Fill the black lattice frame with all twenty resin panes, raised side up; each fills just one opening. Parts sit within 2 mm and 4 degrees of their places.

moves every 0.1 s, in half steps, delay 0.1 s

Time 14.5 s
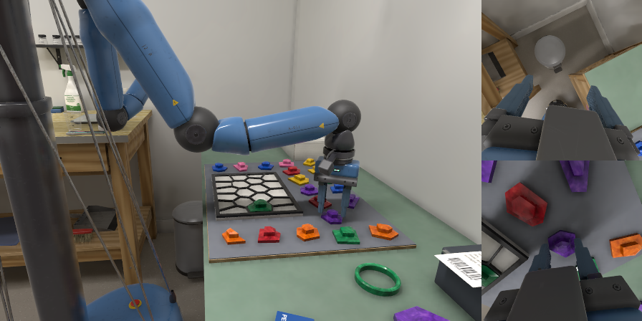C517 R557586418500600500593500462042e478533410 L433551587519590539587502451094e392544506

R500502500500500500460
R500498500500500500460
hold
R500500500
R500498500
R500488500
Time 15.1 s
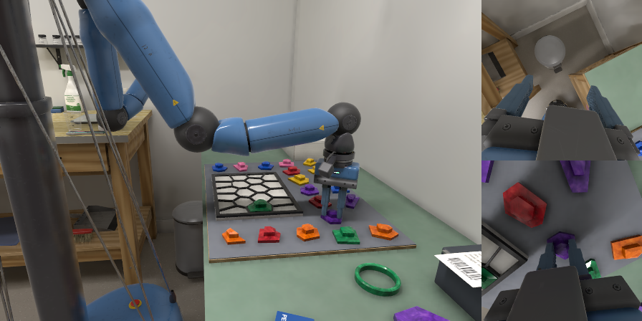C517 R557587418500600500593500462024e478533410 L433551587519590539587502451094e392544506

R498478500
R495470507500506500500
R488466516500516500500
R477470527500532500500
R465480541500546500500
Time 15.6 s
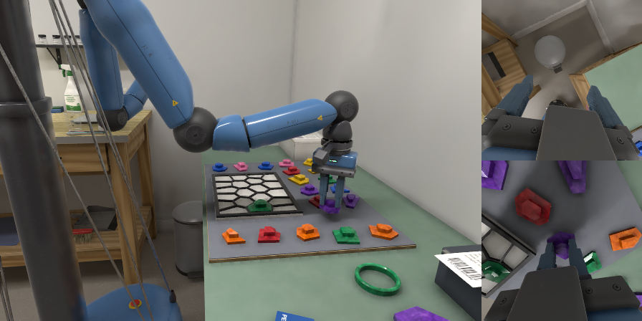C517 R555580420500600500589500454024e477533411 L433551587519590539587502451094e392544506

R451492558500564502500
R442496570502578502500
R439500574502584500500
R437500574500586500500
R437500576500586502500
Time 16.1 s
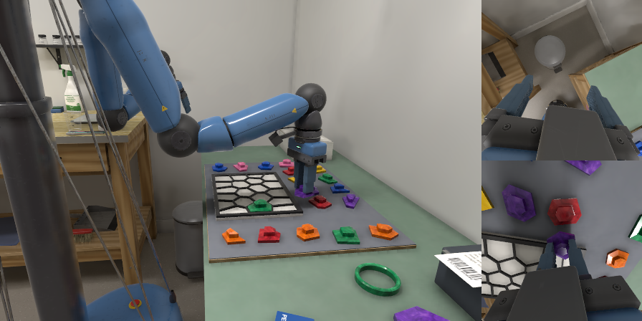C517 R541578437500600500541500409024e467538415 L433551587519590539587502451094e392544506

R439500576502586502500
R439500574502584502500
R439500574502584502500
R439500576502586500500
R441500574500584500500
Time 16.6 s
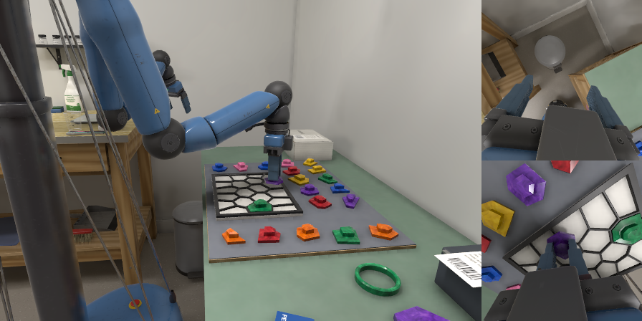C517 R524578458500600500462500407024e458540419 L433551587519590539587502451094e392544506

R449500561500572502500
R460500547502556502500
R474504531502538500500
R484510520500522500500
R493516509500510500500
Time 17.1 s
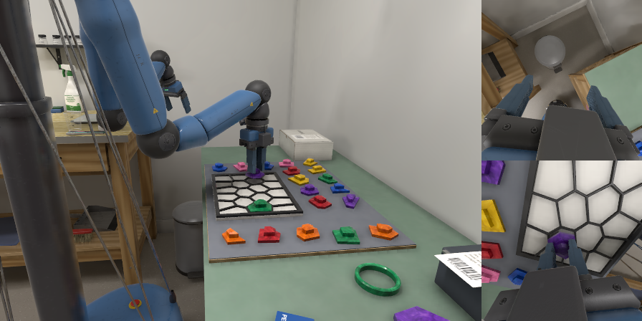C517 R513579472500600500420500440025e453541422 L433551587519590539587502451094e392544506

R498520502
R500514500
hold
R500502498
hold
hold
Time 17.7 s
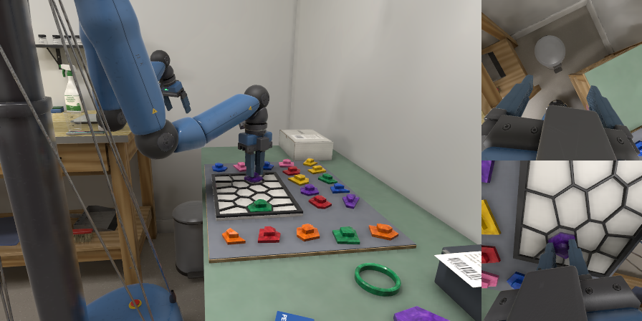C517 R512582473500600501419500442025e453541422 L433551587519590539587502451094e392544506

R501500496500502500500
R503498496
R503494496500502500500
R503494496500502500500
R501498496
R500504498
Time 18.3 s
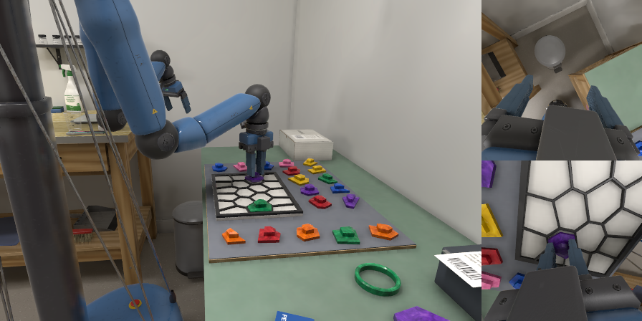C517 R513581471500600501418500443025e453541421 L433551587519590539587502451094e392544506

R500508500
R500508500
R500508500
R500508500500500500510
hold
